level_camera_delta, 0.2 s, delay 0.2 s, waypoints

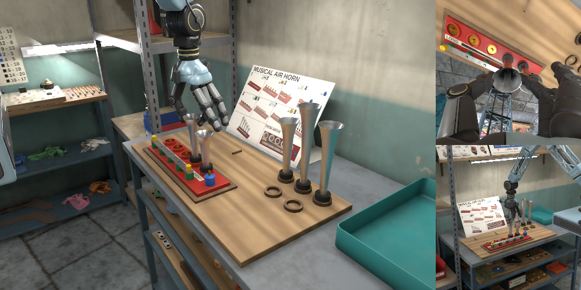R -89 325 906, -1 100 0, 83 0 -55, 39, tips 0 -36 176, 30 94 176, 0 27 178, -30 108 170. Base. Camera 523, -2 42 91, 100 4 0

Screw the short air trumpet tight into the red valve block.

R498499499499600500485t500511498i500500500m500483495r500500500 B500500500
